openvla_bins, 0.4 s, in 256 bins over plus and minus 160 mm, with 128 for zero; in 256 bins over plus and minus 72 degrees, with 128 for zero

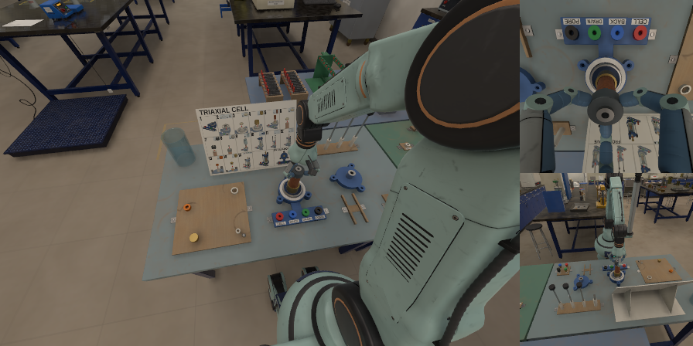R 140 -4 651, 0 60 80, -94 -28 21, 42, tips 0 -30 133, 25 14 133, -24 14 133. Base. Camera 683, 0 -57 -82

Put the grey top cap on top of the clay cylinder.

128 132 135 128 128 128 48 128 128 128 128 128 128 128 128 128 128 128 128
